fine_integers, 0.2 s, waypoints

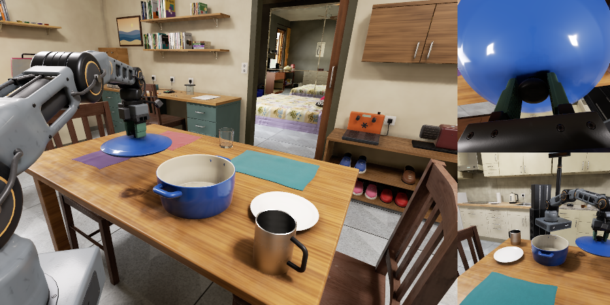R 681 -112 939, -2 0 -100, -71 -71 1, 41. Camera -204 -248 1191, 91 -21 -36, -22 -98 2
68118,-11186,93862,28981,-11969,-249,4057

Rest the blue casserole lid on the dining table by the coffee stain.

69483,-9797,90379,29023,-11932,-122,3091
